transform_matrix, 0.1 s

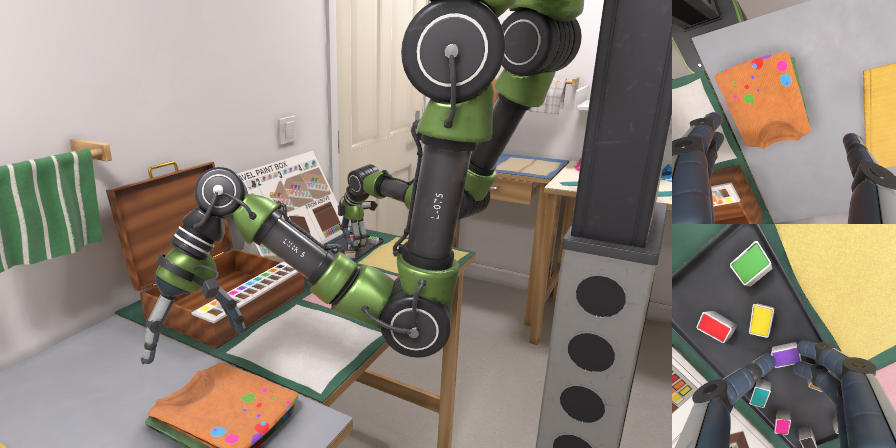R 619 -410 27, 0 0 -100, -89 47 0, 21, tips 0 -18 144, 12 22 147, -12 17 145. L 417 400 193, 0 0 -100, 34 94 0, 126, tips 0 75 145, 12 -74 147, -12 -74 147. Base. Camera -167 873 640, 52 -78 -34, -84 -54 -2
right matrix: -0.465 -0.885 0.004 0.619 -0.885 0.465 -0.001 -0.410 -0.001 -0.004 -1.000 0.027; gripper: 0.021; thumb: 0.000 -0.018 0.144; index: 0.012 0.022 0.147; middle: -0.012 0.017 0.145
left matrix: -0.939 0.344 0.001 0.417 0.344 0.939 -0.003 0.400 -0.002 -0.002 -1.000 0.193; gripper: 0.126; thumb: 0.000 0.075 0.145; index: 0.012 -0.074 0.147; middle: -0.012 -0.074 0.147
base: 0.000 0.000 0.000

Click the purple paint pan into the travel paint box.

right gripper: 0.006; thumb: 0.000 -0.009 0.141; index: 0.012 0.008 0.143; middle: -0.012 0.014 0.145
left matrix: -0.939 0.344 0.001 0.417 0.344 0.939 -0.003 0.400 -0.002 -0.003 -1.000 0.193
